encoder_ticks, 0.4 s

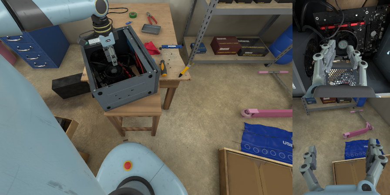R joints -3 13 95 36 -29 138, 526 -268 615, 83 21 -52, 36 -91 21, 104. L joints -4 42 90 47 -81 -19, 337 473 563, -2 -8 -100, -31 -95 8, 28. Torso joints 323. Camera 127 47 979, 36 36 -86, 70 -71 0
2009,2192,3128,2461,1715,3619,104,2001,2530,3075,2583,1127,1835,28,323

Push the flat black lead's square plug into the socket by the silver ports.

2009,2192,3128,2461,1715,3619,104,2007,2531,3099,2490,1025,1840,28,323
